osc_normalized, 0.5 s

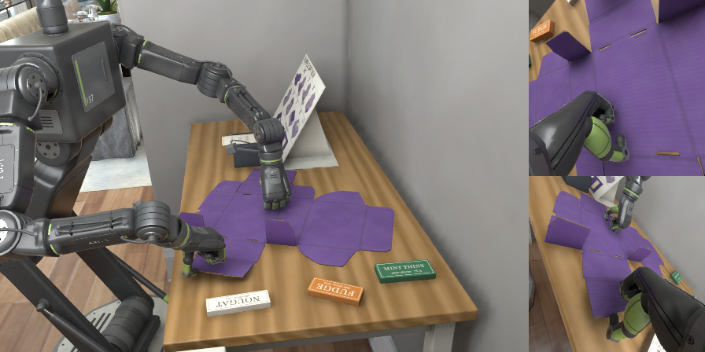R 438 -276 19, 0 9 -100, 62 78 7, 13, tips 13 15 108, 20 42 63, 6 44 74, -10 40 66, -21 39 60. L 520 38 -2, -15 44 -89, -31 83 46, 8, tips 16 -18 107, 21 -42 63, 7 -39 69, -10 -40 66, -22 -39 60. Base. Camera 784 -1137 701, -20 87 -45, 98 19 -6

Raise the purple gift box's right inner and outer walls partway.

[0.013, 0.175, 0.214, 0.277, -0.013, -0.008, 0.80, 0.000, 0.000, 0.000, 0.000, 0.000, 0.000, 0.000, 0.000, 0.000, 0.000, 0.000, 0.000, 0.000, 0.000, 0.000, -0.004, 0.001, 0.003, 0.000, 0.000, 0.000, 0.81, 0.000, 0.000, 0.000, 0.000, 0.000, 0.000, 0.000, 0.000, 0.000, 0.000, 0.000, 0.000, 0.000, 0.000, 0.000, 0.000, 0.000, 0.000]
